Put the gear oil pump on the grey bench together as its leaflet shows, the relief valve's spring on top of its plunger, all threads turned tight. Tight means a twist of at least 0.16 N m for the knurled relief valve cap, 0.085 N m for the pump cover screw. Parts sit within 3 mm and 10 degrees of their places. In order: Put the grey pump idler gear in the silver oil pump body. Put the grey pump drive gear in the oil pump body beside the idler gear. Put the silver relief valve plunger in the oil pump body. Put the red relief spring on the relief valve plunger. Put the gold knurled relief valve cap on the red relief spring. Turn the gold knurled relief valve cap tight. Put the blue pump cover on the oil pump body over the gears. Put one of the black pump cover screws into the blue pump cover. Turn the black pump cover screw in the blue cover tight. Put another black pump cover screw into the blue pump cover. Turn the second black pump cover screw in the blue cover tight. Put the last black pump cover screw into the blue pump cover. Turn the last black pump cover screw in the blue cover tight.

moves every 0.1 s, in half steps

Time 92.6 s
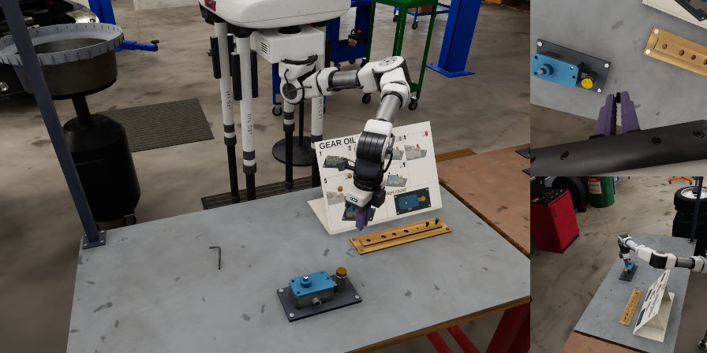C534 R556673447500600501565500576009e590604532

R410514431500480500500
R415532434498480499500
R427556446498482501500
R445574457498482501500
R465582472500484500500
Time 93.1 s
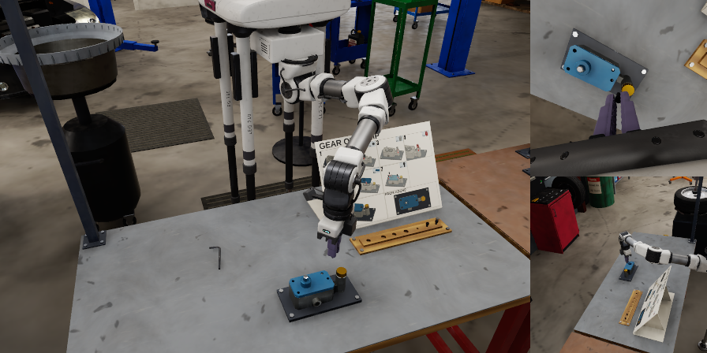C534 R537685433499600501551500586009e574612516

R481576484499486498500
R492560494
R496544499498496501500
hold
R500508500
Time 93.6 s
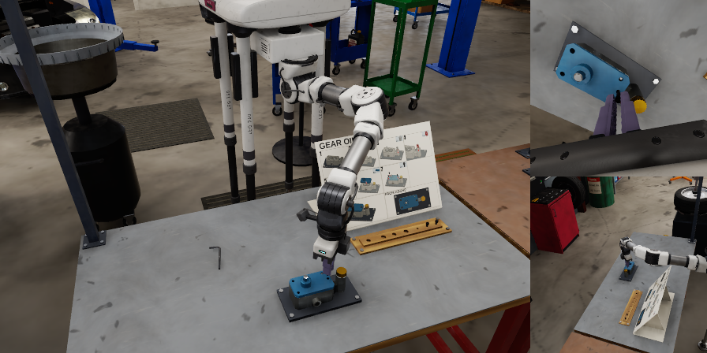C534 R536697432500600500547500588009e572619513

hold
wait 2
R500504500
R502508499
R504512499
R504512499
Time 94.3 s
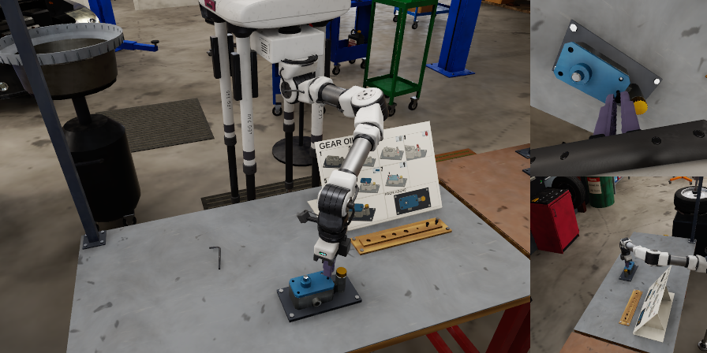C534 R536698432500600500547500588009e572620512

R502512499
R500512500
R498512501
R500512500
R500512500
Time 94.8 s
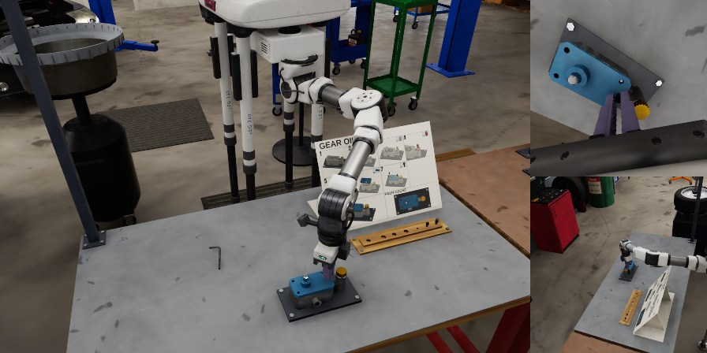C534 R536701431500600500547500588009e572622512

R500512500
R500510500
R500500500
hold
hold
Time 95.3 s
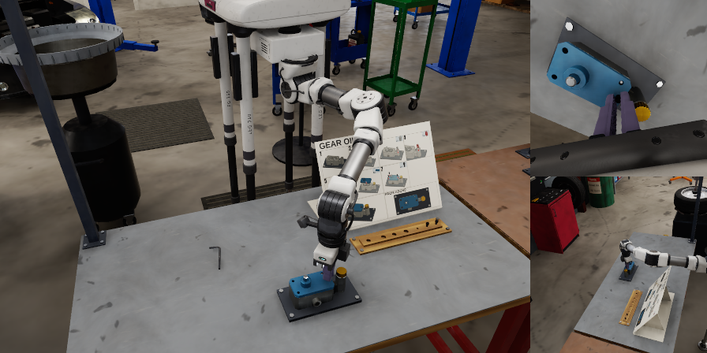C534 R536702432500600500547500588009e572622512

hold
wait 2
R500500500500546500500
R500500500500592500500
R500500500500618500500
R500500500501618502500
